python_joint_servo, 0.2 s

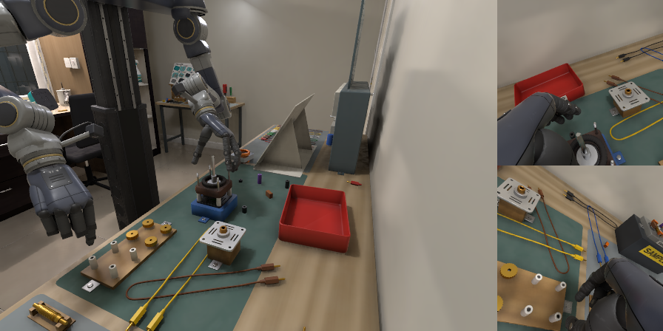R joints 100 72 -126 108 31 -33 44, 381 -369 893, -1 0 -100, 100 -6 -1, 11, tips 15 28 124, 15 65 126, 6 43 74, -10 40 66, -22 39 60. L joints 27 18 -82 106 -11 -76 81, 416 -53 947, 9 -41 -91, -98 -22 0, 96, tips 15 9 124, 21 -102 126, 4 -103 125, -12 -103 122, -28 -102 103. Torso joints 685. Base. Camera 855 -502 1202, -53 75 -39, 81 59 2
right.servo_j([1.738, 1.252, -2.193, 1.883, 0.546, -0.584, 0.769])
right.gripper.move(0.011)
right.move_thumb(0.015, 0.028, 0.124)
right.move_index(0.015, 0.065, 0.126)
right.move_middle(0.006, 0.043, 0.074)
right.move_ring(-0.010, 0.040, 0.066)
right.move_little(-0.022, 0.039, 0.060)
left.servo_j([0.472, 0.308, -1.433, 1.856, -0.199, -1.320, 1.407])
left.gripper.move(0.096)
left.move_thumb(0.015, 0.009, 0.124)
left.move_index(0.021, -0.102, 0.126)
left.move_middle(0.004, -0.103, 0.125)
left.move_ring(-0.012, -0.103, 0.122)
left.move_little(-0.028, -0.102, 0.103)
torso.move(0.685)
base.move(0.000, 0.000, 0.000)

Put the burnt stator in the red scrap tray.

right.servo_j([1.737, 1.251, -2.193, 1.880, 0.547, -0.583, 0.768])
right.move_thumb(0.015, 0.029, 0.124)
right.move_little(-0.021, 0.039, 0.060)
left.servo_j([0.612, 0.231, -1.545, 1.774, -0.261, -1.186, 1.397])
left.move_index(0.021, -0.103, 0.125)
left.move_ring(-0.013, -0.103, 0.122)
